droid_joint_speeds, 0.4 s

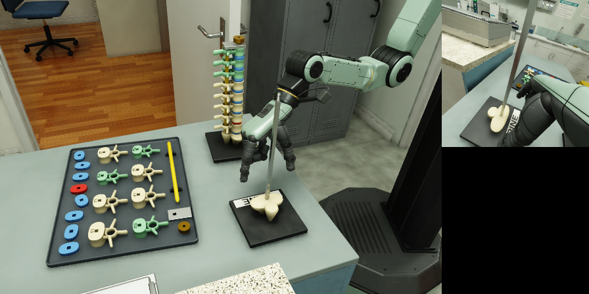R joints -32 17 93 8 -70 19, 578 387 126, -12 31 -94, 94 33 -1, 71, tips 20 -5 149, 20 118 150, 8 52 90, -14 49 80. Torso joints 704. Base. Camera 683 1037 686, 1 -80 -60, -100 -1 0

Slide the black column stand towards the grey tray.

[-0.02, 0.02, -0.05, -0.01, 0.03, 0.01, 0.38, 0.000, 0.000, 0.000, 0.000, 0.000, 0.000, 0.000, 0.000, 0.000, 0.000, 0.000, 0.000, 0.000, 0.000, 0.000, 0.000]
